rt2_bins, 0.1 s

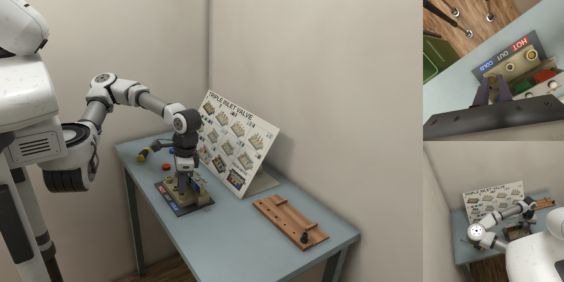R 534 -34 68, -10 4 -99, 34 94 0, 19. Base. Camera 208 -750 646, 46 75 -47, 86 -51 1

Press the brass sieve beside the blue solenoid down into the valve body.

0 128 131 127 132 140 128 211 128 128 128
